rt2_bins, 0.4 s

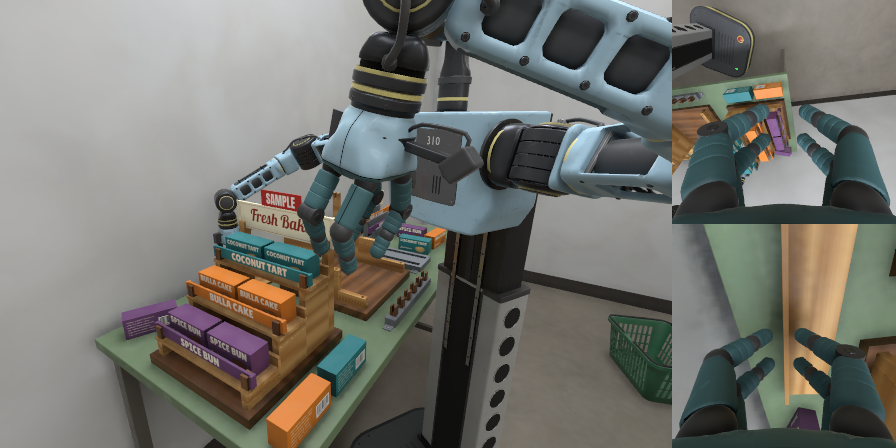R 454 -523 54, 0 0 -100, -41 91 1, 22, tips 19 -19 131, 19 19 131, -19 19 131, -19 -19 131. L 443 280 407, 9 -23 -97, 93 37 0, 30, tips 19 23 131, 19 -23 131, -19 -23 131, -19 23 131. Base. Camera 597 559 532, -42 -85 -31, -90 44 0

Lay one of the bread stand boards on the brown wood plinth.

0 129 130 112 126 127 128 206 128 128 128 128 128 128 128 128 128 128 128 128 128 128 128 128 128 128 186 128 128 128 128 128 128 128 128 128 128 128 128 128 128 128
